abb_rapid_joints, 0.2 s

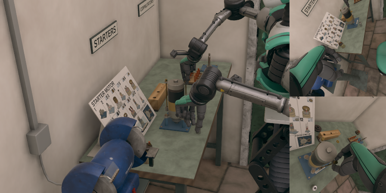R joints 102 45 -113 121 62 -99 133, 422 -196 241, 0 0 -100, 54 -84 0, 6, tips 17 31 125, 16 60 126, 6 45 63, -10 43 56, -22 41 51. L joints 101 120 -90 130 116 -72 -42, 273 371 343, 0 -1 -100, -64 77 -1, 24, tips 15 -27 124, 23 -67 125, 6 -66 125, -10 -41 66, -21 -39 60. Torso joints 394. Base. Camera 74 1404 956, 29 -85 -44, -95 -30 -5
T_ROB_R: MoveAbsJ [101.7,45.3,-112.6,120.6,61.8,-98.9,133.2], vmax, fine, tool0;
T_ROB_R: g_MoveTo 6.3;
T_ROB_R: Set_thumb [16.8,31.4,124.7];
T_ROB_R: Set_index [16.4,60.1,125.9];
T_ROB_R: Set_middle [6.3,45.1,63.1];
T_ROB_R: Set_ring [-9.9,42.8,55.9];
T_ROB_R: Set_little [-21.6,41.3,50.9];
T_ROB_L: MoveAbsJ [101.0,120.2,-89.5,130.1,116.4,-71.7,-41.7], vmax, fine, tool0;
T_ROB_L: g_MoveTo 24.4;
T_ROB_L: Set_thumb [14.7,-27.4,124.0];
T_ROB_L: Set_index [23.4,-67.2,125.0];
T_ROB_L: Set_middle [6.2,-66.5,124.7];
T_ROB_L: Set_ring [-9.8,-40.5,66.0];
T_ROB_L: Set_little [-21.1,-39.2,59.8];
Set_torso [393.6];
Set_base [0.0,0.0,0.0];

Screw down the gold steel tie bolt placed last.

T_ROB_R: MoveAbsJ [104.7,53.8,-116.5,127.5,51.8,-85.1,112.4], vmax, fine, tool0;
T_ROB_R: g_MoveTo 7.5;
T_ROB_R: Set_thumb [16.9,30.9,124.7];
T_ROB_R: Set_index [17.0,62.0,126.0];
T_ROB_R: Set_middle [6.3,44.7,63.3];
T_ROB_R: Set_ring [-10.2,42.2,56.1];
T_ROB_R: Set_little [-21.2,41.3,50.9];
T_ROB_L: MoveAbsJ [100.8,120.0,-89.8,129.9,116.2,-71.4,-41.7], vmax, fine, tool0;
T_ROB_L: g_MoveTo 24.6;
T_ROB_L: Set_thumb [14.5,-27.3,124.0];
T_ROB_L: Set_middle [6.2,-66.6,124.7];
T_ROB_L: Set_little [-20.8,-39.2,59.9];
Set_torso [395.2];
Set_base [-0.1,0.2,0.0];
